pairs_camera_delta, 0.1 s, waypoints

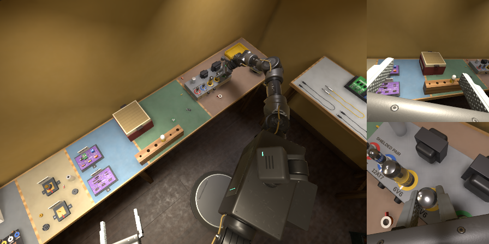R 268 -369 1459, -58 30 76, 7 -90 42, 27. L -231 353 682, -34 -72 60, 94 -30 17, 110. Base. Camera 1279, 1 -42 -91

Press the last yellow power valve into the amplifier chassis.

R: position x=-1 y=-2 z=+5 rotation rx=-0.5 ry=+0.5 rz=-0.3 grip=-26 | L: position x=-1 y=-4 z=+1 rotation rx=-0.2 ry=+0.0 rz=+0.0 | base forward=+0 left=+0 turn_left=+0.0
